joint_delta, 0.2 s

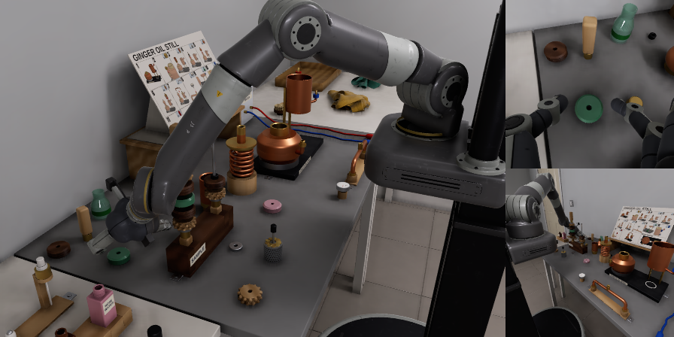R joints -49 62 -6 82 126 -44 41, 676 382 844, 64 -23 -73, -32 -95 2, 65, tips 0 -45 176, 30 123 159, 0 43 178, -30 124 157. Torso joints 802. Base. Camera 17 1076 1477, 36 -82 -44, -91 -41 0

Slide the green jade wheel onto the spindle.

R500514497493493506507501t500500500i500502498m500500500 B500500500
